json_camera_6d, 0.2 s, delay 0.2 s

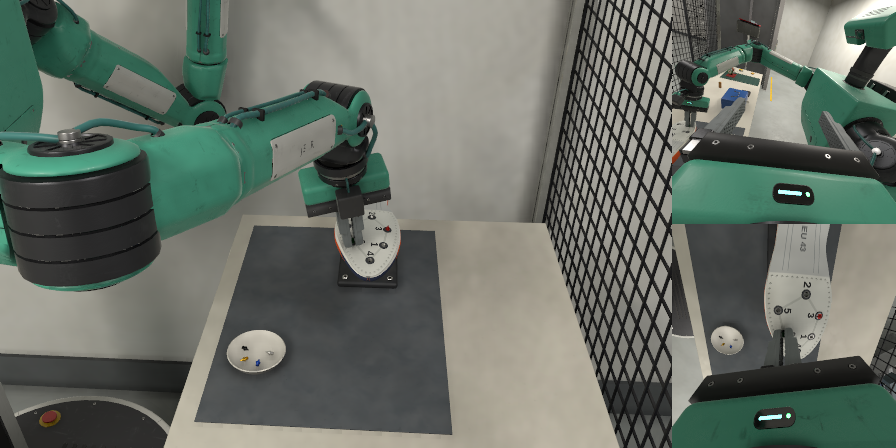R 23 17 934, 12 70 70, 97 -22 5, 4. L -255 -393 989, -17 61 -77, -98 -17 9, 110. Camera 713, -1 -83 -56
{"right": {"position": [0.023, 0.017, 0.934], "rotation": [-0.189, -0.677, 0.712, 0.975, -0.217, 0.052], "gripper": 0.004}, "left": {"position": [-0.255, -0.393, 0.989], "rotation": [0.079, -0.771, -0.632, -0.982, -0.171, 0.086], "gripper": 0.110}}

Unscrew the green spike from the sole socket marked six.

{"right": {"position": [0.022, 0.016, 0.935], "rotation": [-0.888, -0.241, 0.392, 0.444, -0.670, 0.594], "gripper": 0.000}, "left": {"position": [-0.255, -0.393, 0.989], "rotation": [0.078, -0.771, -0.632, -0.982, -0.170, 0.087], "gripper": 0.110}}
